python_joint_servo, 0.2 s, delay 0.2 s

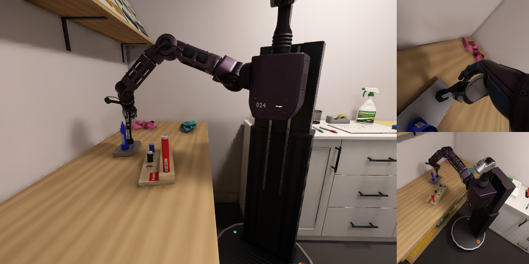R joints -38 126 -32 77 112 -51 120, 272 -655 927, 0 0 -100, -64 -77 1, 29, tips 13 18 105, 20 60 105, 5 59 105, -9 36 47, -19 35 43. Torso joints 648. Base. Camera 806 192 1146, -77 -58 -27, -60 80 0
arm.servo_j([-0.665, 2.206, -0.567, 1.340, 1.953, -0.892, 2.087])
arm.gripper.move(0.029)
arm.move_thumb(0.013, 0.018, 0.105)
arm.move_index(0.020, 0.060, 0.105)
arm.move_middle(0.005, 0.059, 0.105)
arm.move_ring(-0.009, 0.036, 0.047)
arm.move_little(-0.019, 0.035, 0.043)
torso.move(0.648)
base.move(0.000, 0.000, 0.000)

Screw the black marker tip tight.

arm.servo_j([-0.394, 2.233, -0.908, 1.622, 1.207, -0.269, 2.030])
arm.gripper.move(0.028)
arm.move_thumb(0.012, 0.019, 0.104)
arm.move_middle(0.005, 0.060, 0.105)
arm.move_little(-0.018, 0.035, 0.043)
